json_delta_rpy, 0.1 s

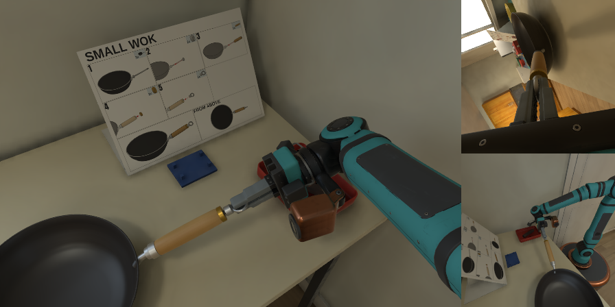R 553 44 147, 1 94 -34, -12 -34 -93, 5. Camera 247 205 657, 61 -28 -74, -39 -92 3

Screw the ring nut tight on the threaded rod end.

{"arm": {"rotation": {"roll": -0.1, "pitch": 0.1, "yaw": -0.2}, "grip": 0.41}}
